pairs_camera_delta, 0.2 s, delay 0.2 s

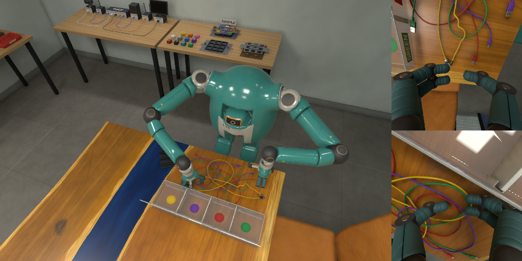R -3 306 1399, 25 62 75, -96 28 9, 28, tips 0 -23 130, 12 22 130, -12 21 130. L 337 259 1277, 4 67 75, 32 -72 62, 22, tips 0 20 130, 12 -19 131, -12 -19 130. Base. Camera 2017, -4 -66 -75

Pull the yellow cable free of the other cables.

R: position x=-1 y=-2 z=-2 rotation rx=+0.0 ry=+0.0 rz=+0.1 grip=+3 thumb thumb_x=+0 thumb_y=+0 thumb_z=+0 index index_x=+0 index_y=+1 index_z=+0 middle middle_x=+0 middle_y=+6 middle_z=+2 | L: position x=+0 y=+0 z=+0 thumb thumb_x=+0 thumb_y=+0 thumb_z=+0 index index_x=+0 index_y=+0 index_z=+0 middle middle_x=+0 middle_y=+0 middle_z=+0 | base forward=+0 left=+0 turn_left=+0.0
